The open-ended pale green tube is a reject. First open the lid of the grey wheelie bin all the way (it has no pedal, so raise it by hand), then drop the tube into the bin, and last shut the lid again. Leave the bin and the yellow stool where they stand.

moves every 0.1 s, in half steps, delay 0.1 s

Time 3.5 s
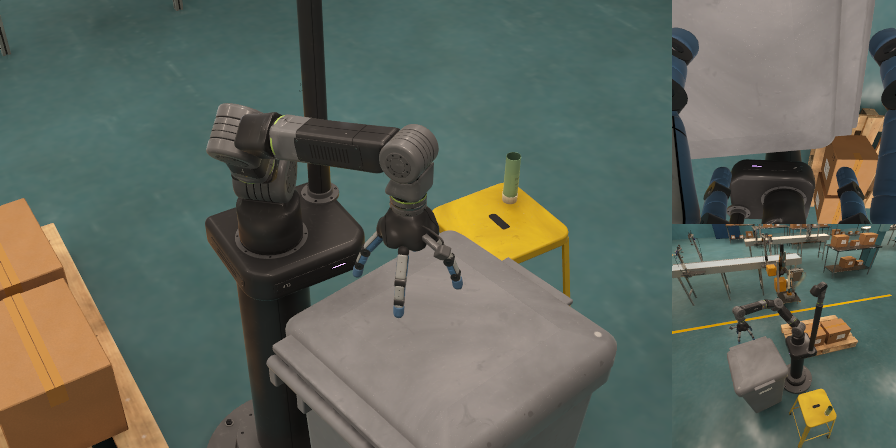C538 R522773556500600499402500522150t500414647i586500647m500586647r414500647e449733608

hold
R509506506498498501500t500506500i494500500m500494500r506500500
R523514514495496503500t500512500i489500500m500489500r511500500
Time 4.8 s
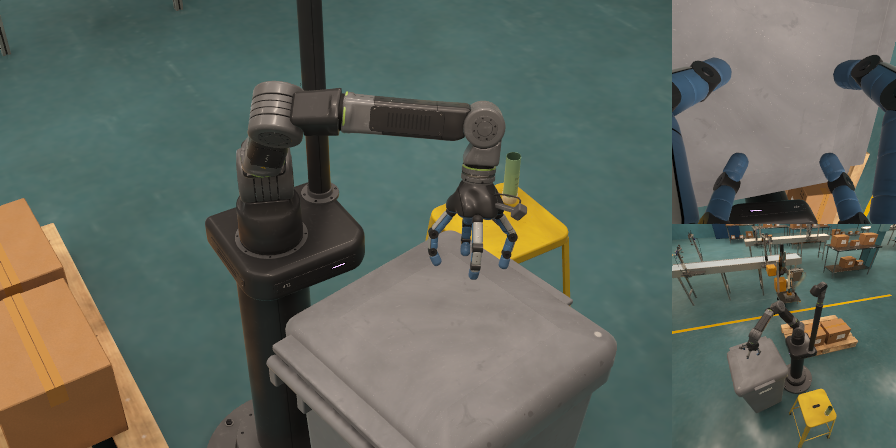C538 R554785581492592463400491501102t500440647i558500647m500558647r442500647e467728616

R598522604462474505500t500502500i499500500m500499500r501500500e583506532
R596522605462474505500t500509499i494500499m500494499r506500499e587514533
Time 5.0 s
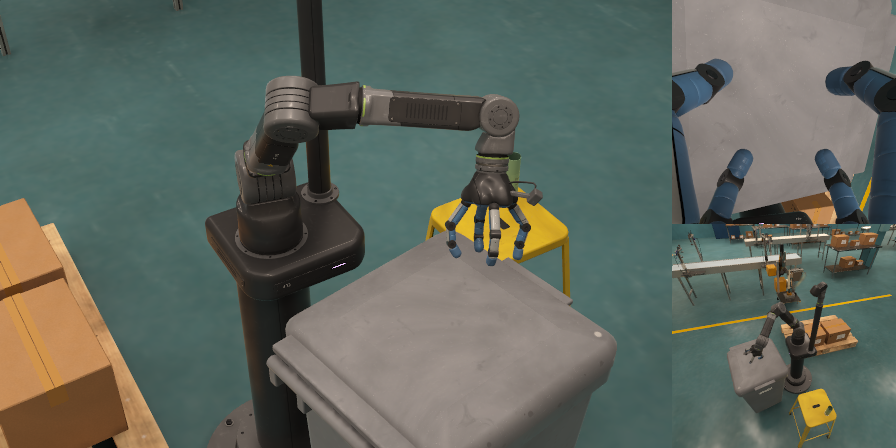C538 R562787589493588452401489495087t500444647i546500646m500546646r454500646e473728619

R594522607460474503500t500498500i513500501m500513501r487500501e592520537
R593526609460476503500
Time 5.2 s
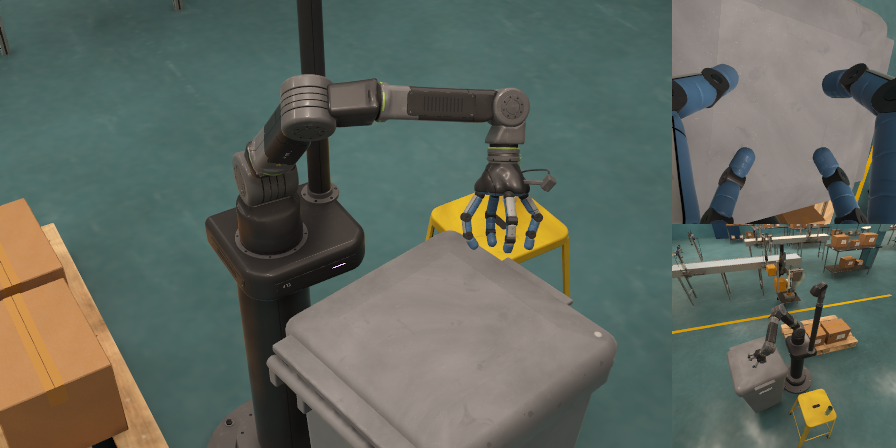C538 R570789597495582443401487489087t500446647i548500646m500548646r452500646e480728622

R591528608459476500500t500497500
R589532608459476500500
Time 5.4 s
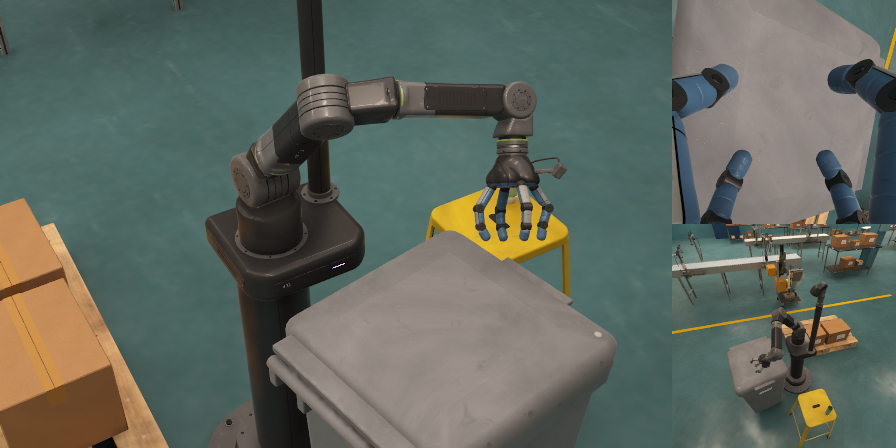C538 R577791606499575434402485484095t500444647i555500647m500555647r445500647e488730625

R587538607457474498500
R585548607458474496500
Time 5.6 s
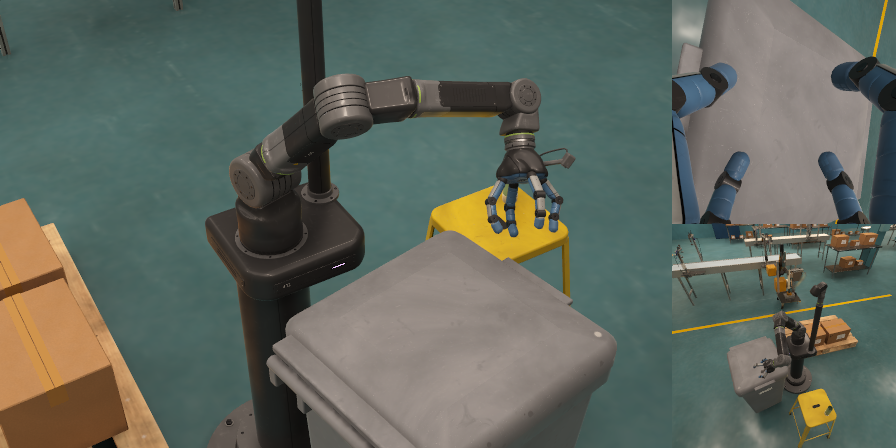C538 R585793614503567426404482480097t500443647i557500647m500557647r443500647e496733629

R577558599458476494500
R569568589461480493500
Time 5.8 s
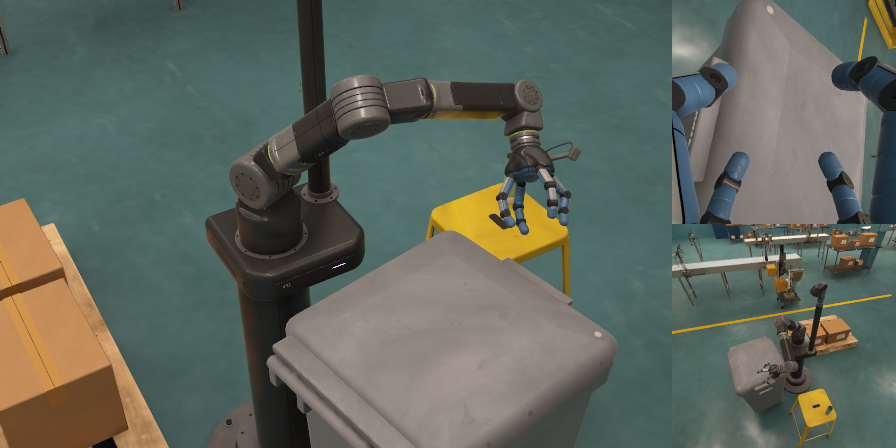C538 R592797622510557419405481475097t500443647i557500647m500557647r443500647e504736634

R553576570467484492500
R541582553471488491500
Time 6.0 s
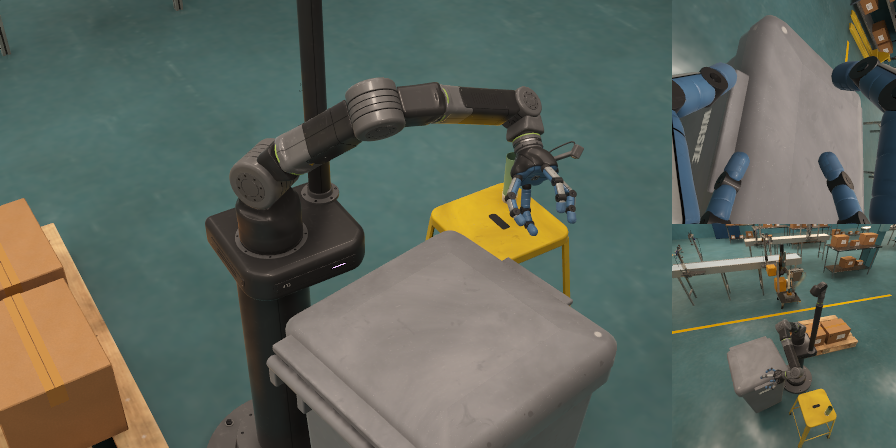C538 R597802629515548413406480472098t500443647i557500647m500557647r443500647e511741639

R525576533480492491500e548554524
R514562518485494492500
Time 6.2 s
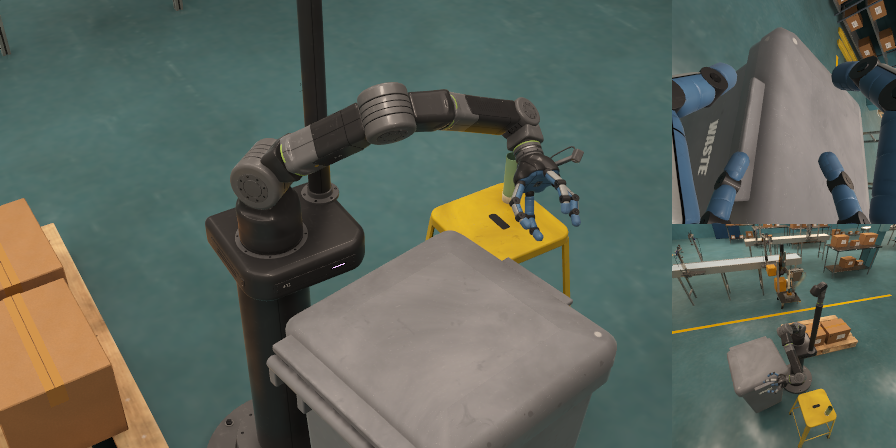C538 R601808633519541411407480471098t500443647i557500647m500557647r443500647e517746643

R504542507
hold
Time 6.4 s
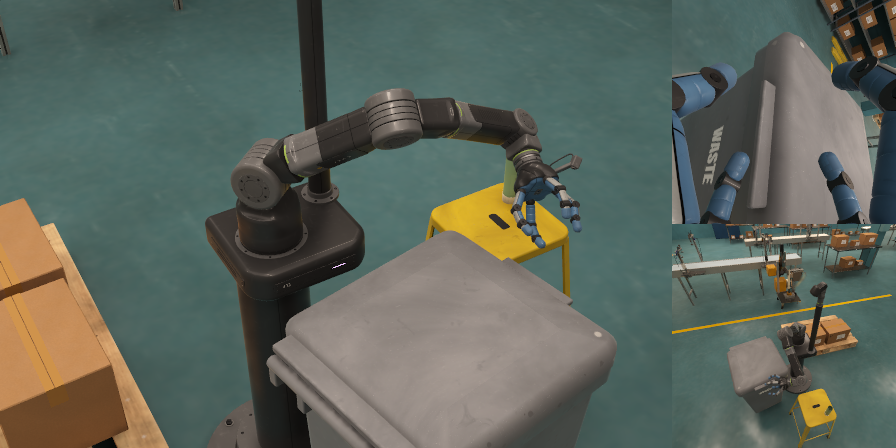C538 R602813634521537409407480470098t500443647i557500647m500557647r443500647e520750645

hold
hold
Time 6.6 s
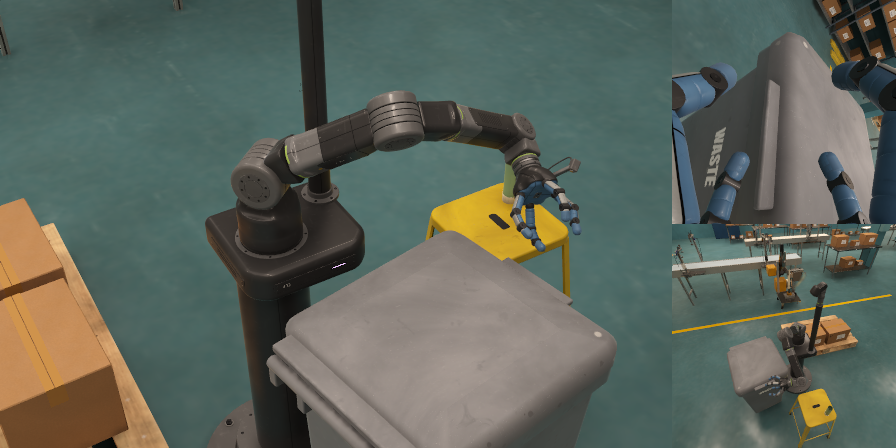C538 R602815635522536409407481470098t500443647i557500647m500557647r443500647e521752645

hold
R500502498
R502512484500504500500
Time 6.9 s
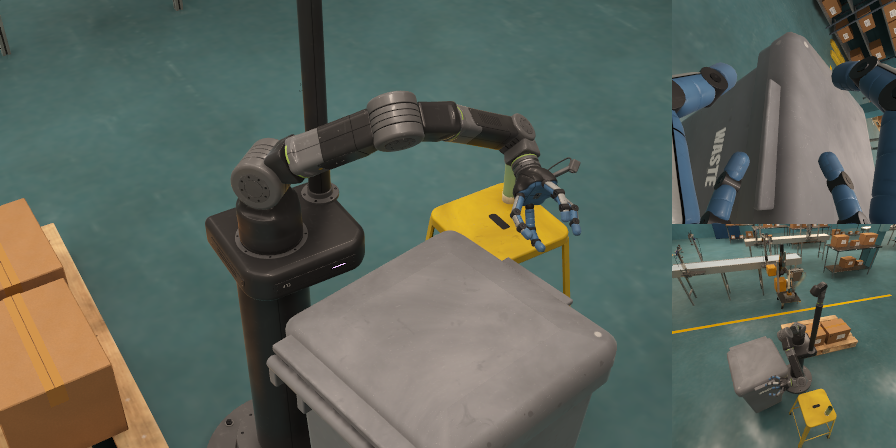C538 R602815635522536409407481470098t500443647i557500647m500557647r443500647e521752645

R504526468500506500500
R505546446500510500500
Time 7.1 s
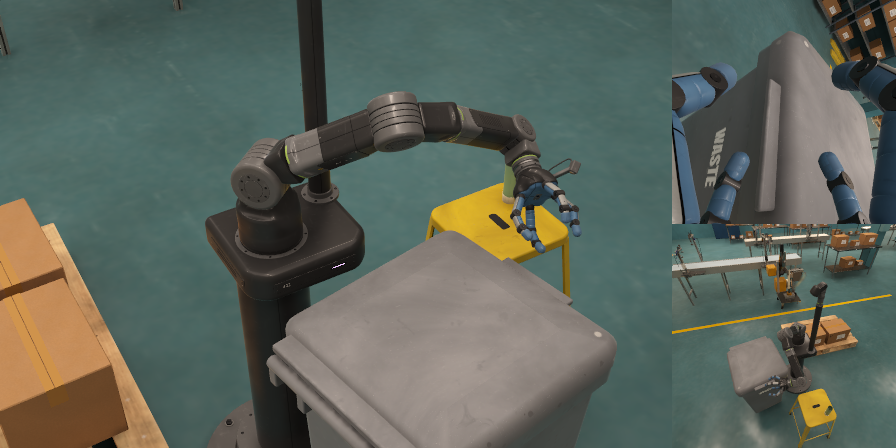C538 R602816634521536409406481471098t500443647i557500647m500557647r443500647e521752645

R505556429500514500500
R502556422500516500500
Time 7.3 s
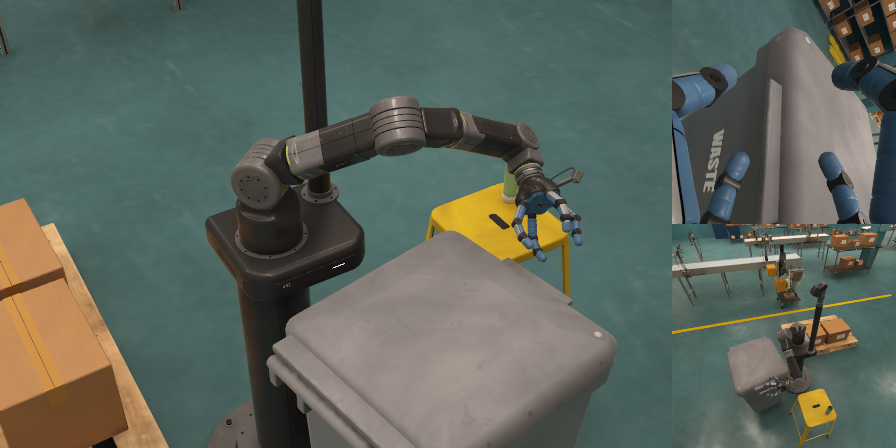C538 R602819629518536408406481473098t500443647i557500647m500557647r443500647e522754644

R500548424500516500500
R495532429500516500500
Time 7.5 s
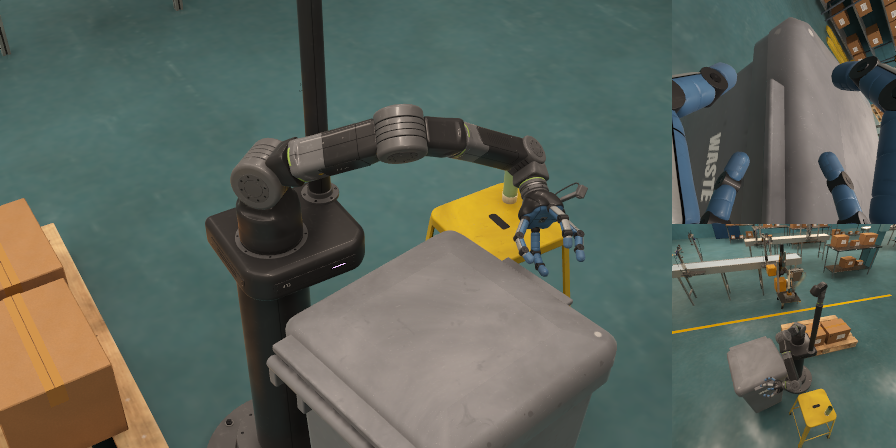C538 R602824623514536408404481478098t500443647i557500647m500557647r443500647e523757642

R491518434500516500500
R487506441500516500500
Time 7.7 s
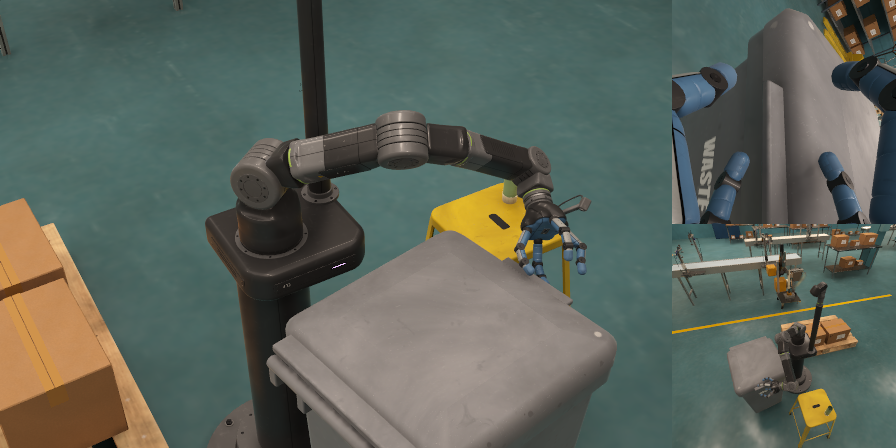C538 R602827617510536407404481482098t500443647i557500647m500557647r443500647e524760640

R489494450500514500500
R490482465502510499500
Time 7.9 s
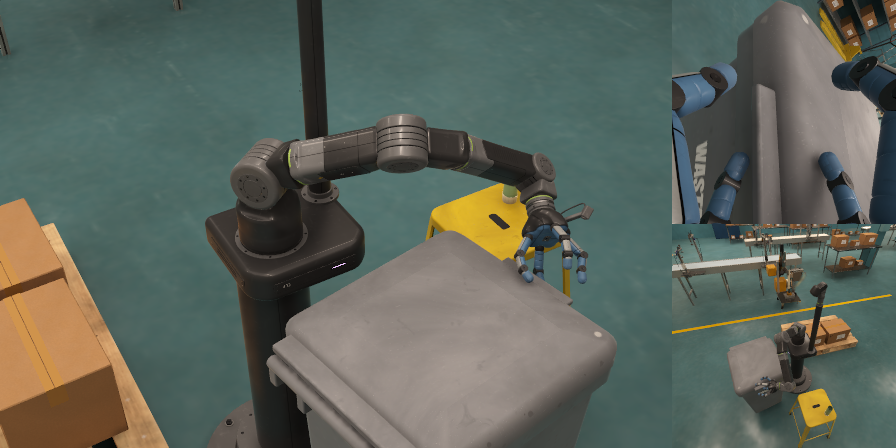C538 R601827612506536407403481487098t500443647i557500647m500557647r443500647e524761639

R493470478503504497500
R496458491505502495500
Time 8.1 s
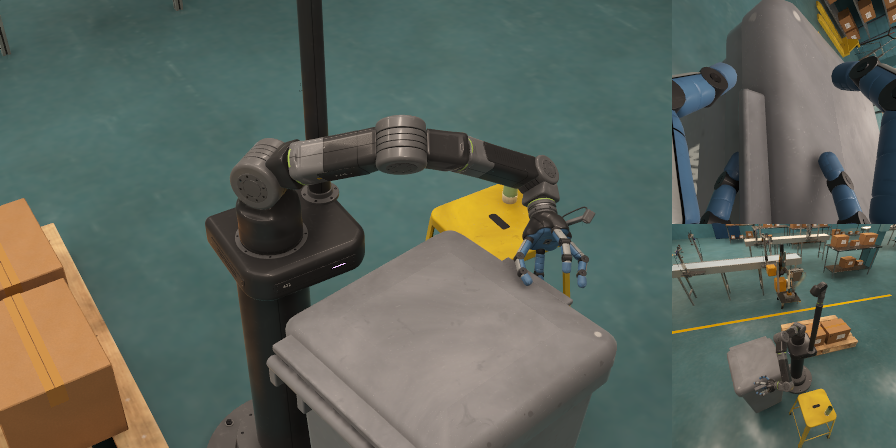C538 R600826609503536407402481489098t500443647i557500647m500557647r443500647e523761637

R495444495506500491500
R492420492511502488500r504501500
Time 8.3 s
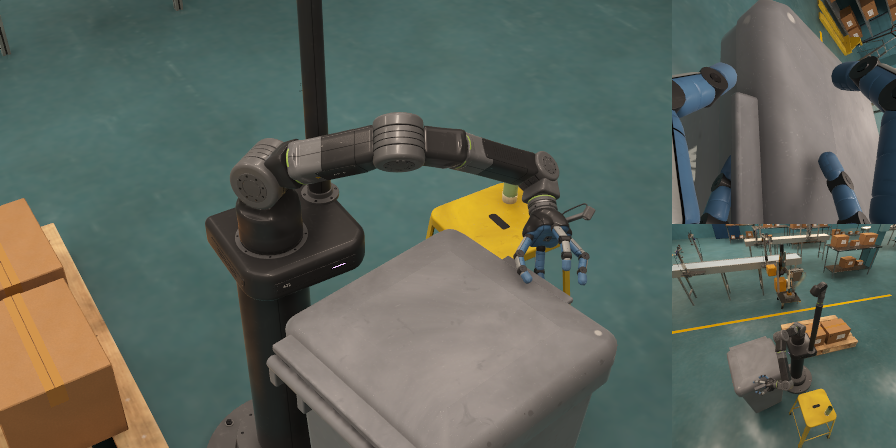C538 R600823609503537407402483489098t500443647i557500647m500557647r439499646e522759637

R486398488514502485500r505502500
R481376483517504481500r506502500e436424476
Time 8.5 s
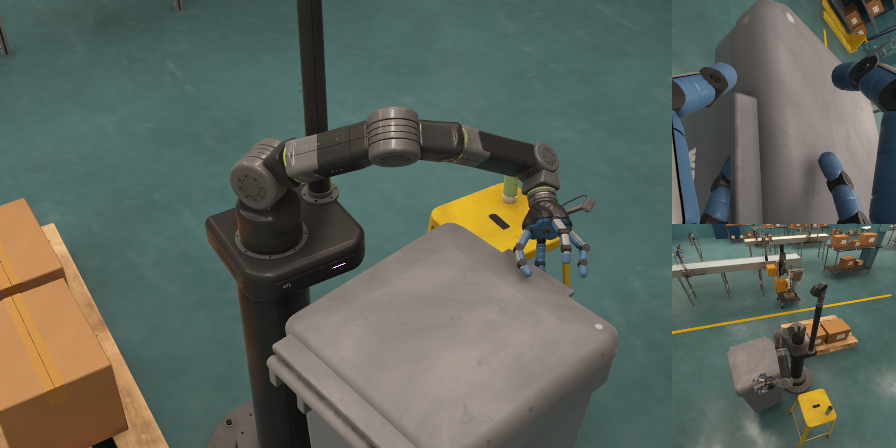C538 R599817608504540408401487489097t500443647i557500647m500557647r439499646e520755636

R474364479522506478500r507502500
R469358474524508477500
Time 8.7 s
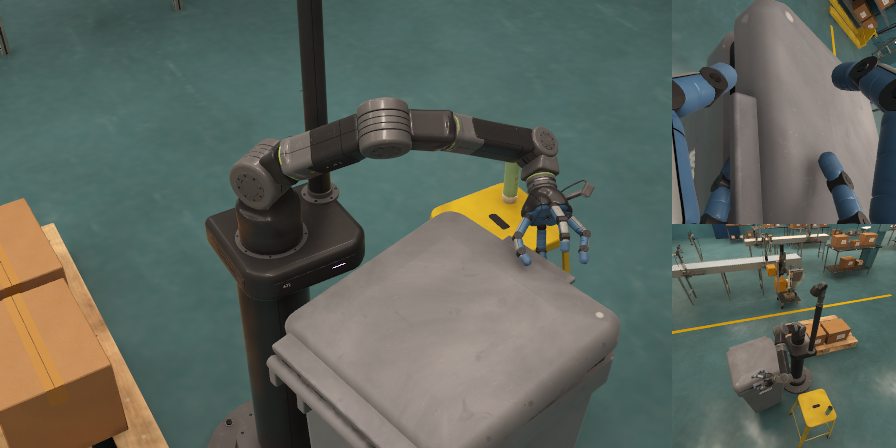C538 R598807607506544410401492490097t500443647i557500647m500557647r440499646e515749634

R464356469524508477500r508503501
R459356463524510477500
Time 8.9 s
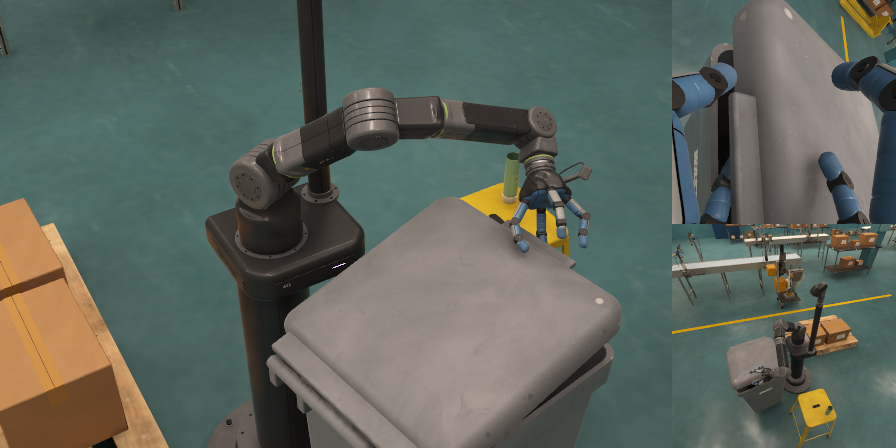C538 R595796605507549413400500492097t500443647i557500647m500557647r440499646e509742632

R454358460526510477500r508503501
R447362454526510477500
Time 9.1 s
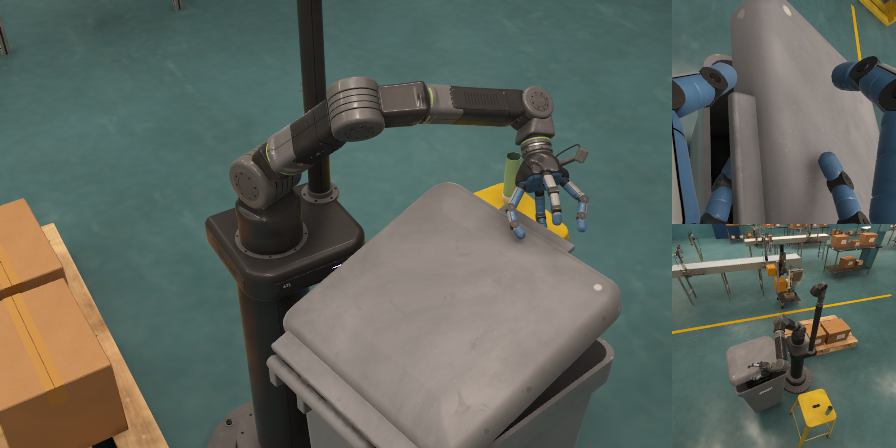C538 R592784602508554416400507495097t500443647i557500647m500557647r441499646e502736631

R442366451527510480500r509503500e411446495
R437370446527510480500e412454497
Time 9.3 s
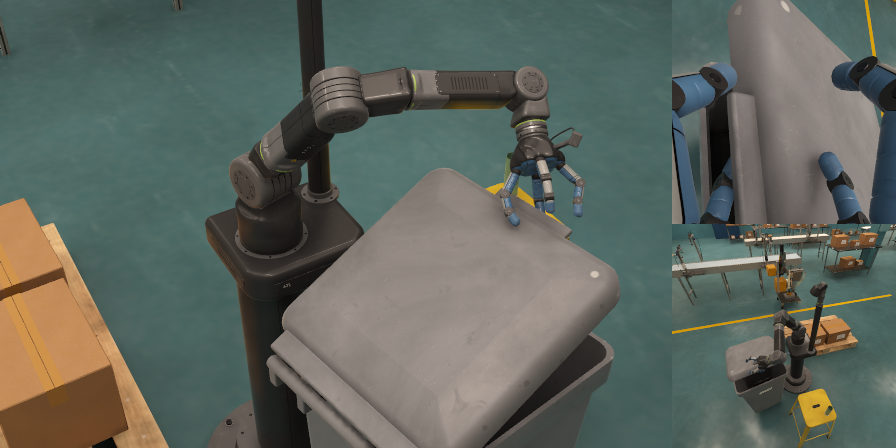C538 R588774599510560420401513498097t500443647i557500647m500557647r441499647e494730631

R434372443527510480500e416460498
R428376439527510480500r508503500
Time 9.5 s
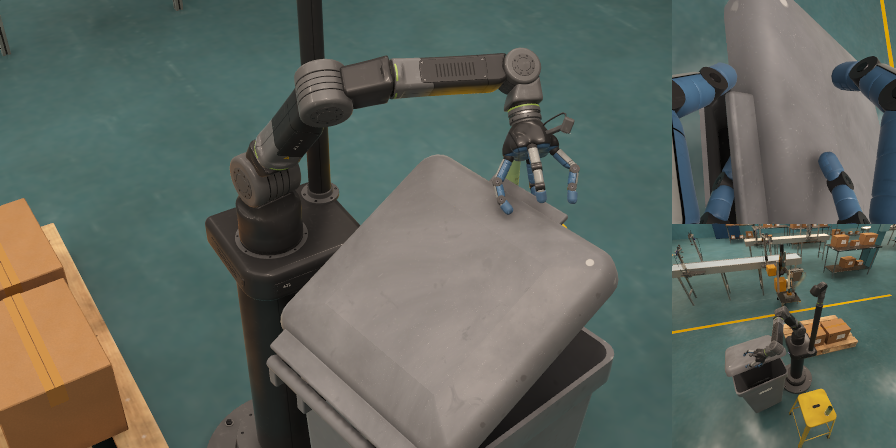C538 R583763595511565425402519502097t500443647i557500647m500557647r442499646e487726631

R425380437527508480500r508504500
R421386434526508477500r508504500
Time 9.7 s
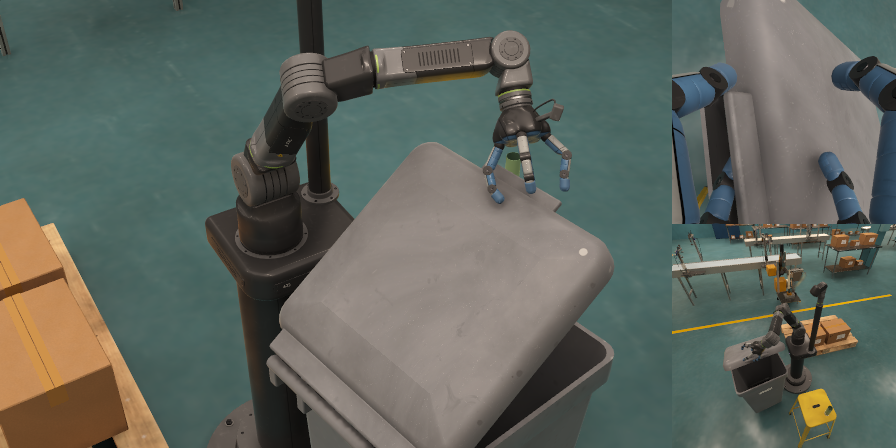C538 R578753591513570430403525506097t500443647i557500647m500557647r442499646e480723631

R416390430526506477500r508504500
R413396426524504477500
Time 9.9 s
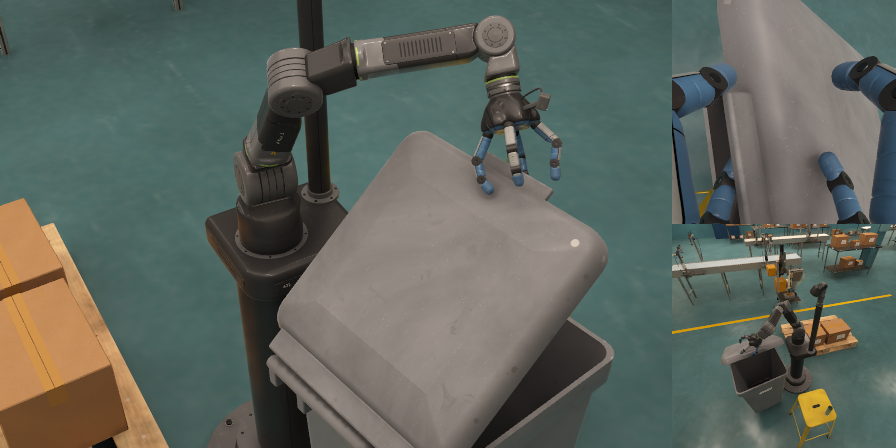C538 R571744586516574435405530510097t500443647i557500647m500557647r443500647e474721632

R410400423524504477500
R406404422522502477500
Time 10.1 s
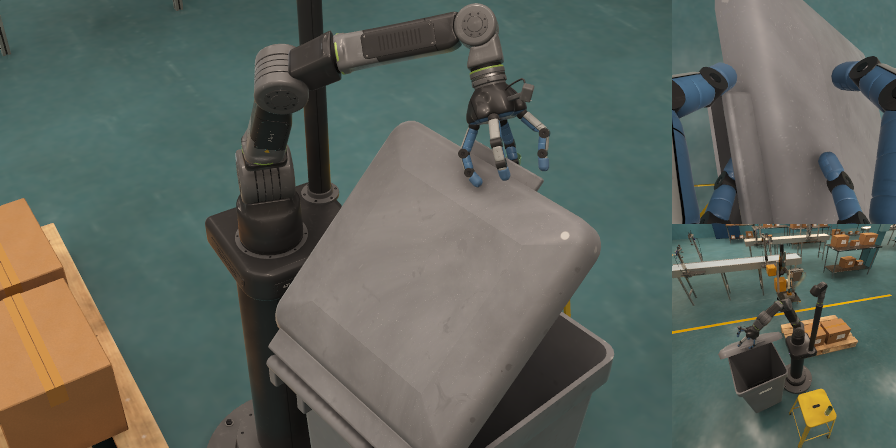C538 R565736581521577440407535514097t500443647i557500647m500557647r443500647e468719632

R400410418522502477500
R397416415520500476500
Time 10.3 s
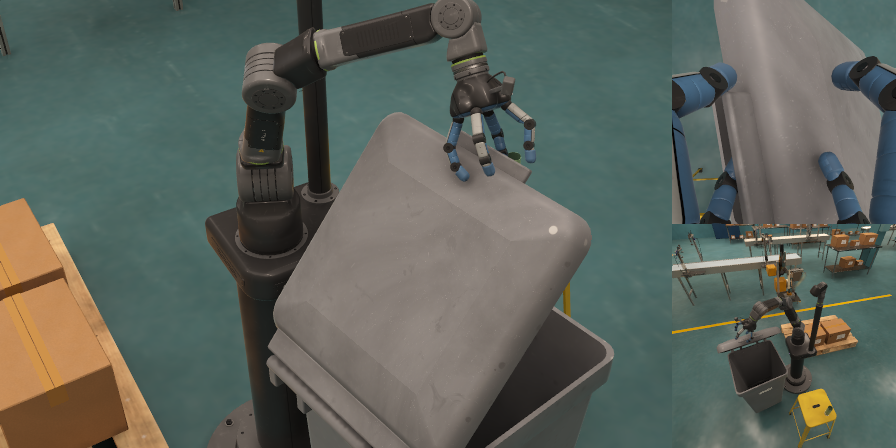C538 R558728575526579445410541517097t500443647i557500647m500557647r444500647e463718632

R395422413520500476500
R392428410520500476500
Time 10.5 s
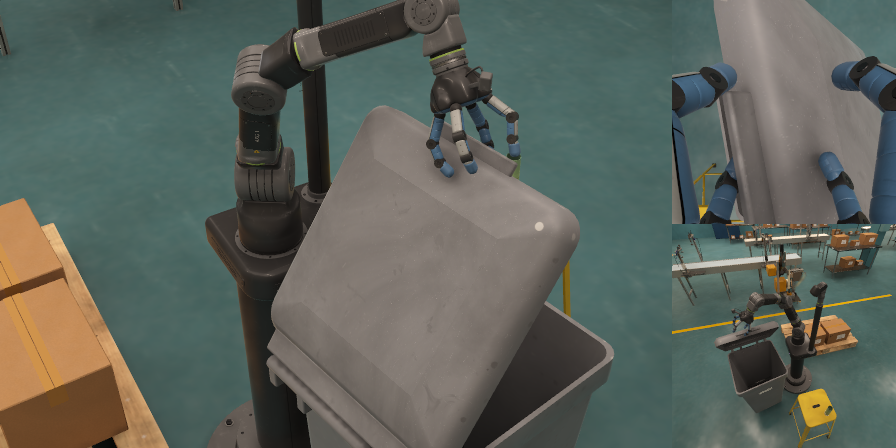C538 R550722569531580449413546519097t500443647i557500647m500557647r444500647e459718631

R388434409520500476500r505502500
R383442412518500476500
